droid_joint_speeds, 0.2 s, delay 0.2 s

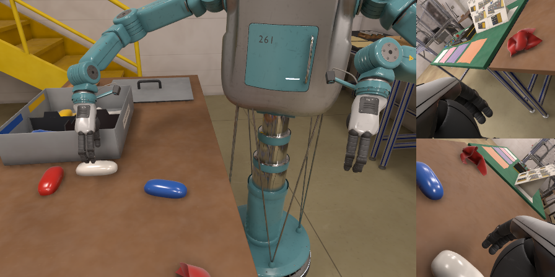R joints 33 69 -48 81 91 -39 -29, 464 -454 74, -4 -2 -100, 90 44 -4, 67, tips 15 6 125, 21 88 126, 4 88 125. L joints 40 52 -52 130 28 -85 62, 425 213 172, 0 0 -100, -100 0 0, 34, tips 15 -22 124, 21 -71 125, 4 -71 125. Torso joints 397. Base. Camera 1025 112 510, -82 -31 -48, -35 94 0

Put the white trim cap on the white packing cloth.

[-0.02, -0.06, 0.00, -0.08, 0.01, 0.03, -0.06, 0.31, 0.000, 0.000, 0.000, 0.000, 0.000, 0.000, 0.000, 0.000, 0.000, 0.00, 0.00, 0.00, 0.00, 0.00, 0.00, 0.00, 0.64, 0.000, 0.000, 0.000, 0.000, 0.000, 0.000, 0.000, 0.000, 0.000, 0.000, 0.000, 0.000, 0.00]
